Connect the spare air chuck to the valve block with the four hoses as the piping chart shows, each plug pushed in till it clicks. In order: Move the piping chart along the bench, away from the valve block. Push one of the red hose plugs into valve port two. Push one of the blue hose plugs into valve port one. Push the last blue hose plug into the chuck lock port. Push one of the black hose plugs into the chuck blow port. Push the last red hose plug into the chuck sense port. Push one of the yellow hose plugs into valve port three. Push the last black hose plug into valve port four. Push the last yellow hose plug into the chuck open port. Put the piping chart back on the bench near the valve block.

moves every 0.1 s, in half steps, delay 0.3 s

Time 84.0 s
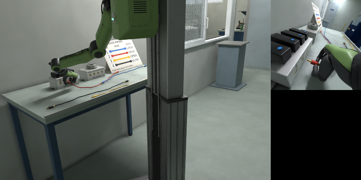C520 R377617621478594527569495572003t518533606i518558607m506545563r490544555e440552585

hold
hold
hold
hold
hold
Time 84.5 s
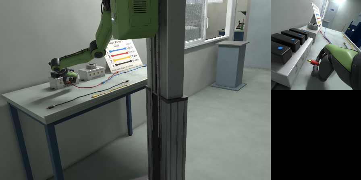C520 R377617621478594527569495572003t518533607i518558607m506545563r490544555e440552585

hold
hold
hold
hold
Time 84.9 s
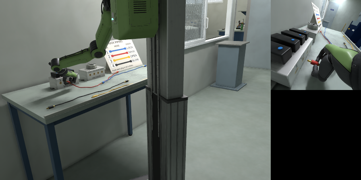C520 R377617621478594527569495572003t518533607i518558607m506545563r490544555e440552585

hold
hold
hold
hold
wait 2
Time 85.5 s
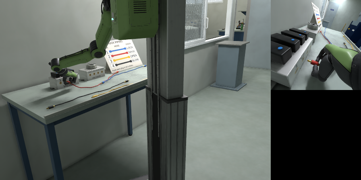C520 R377617621478594527569495572003t518533607i518558607m506545563r490544555e440552585

hold
hold
hold
hold
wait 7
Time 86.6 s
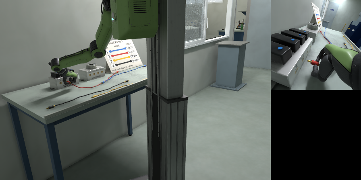C520 R377617621478594527569495572003t518533607i518558607m506545563r490544555e440552585

hold
hold
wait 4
Rt499505496
hold
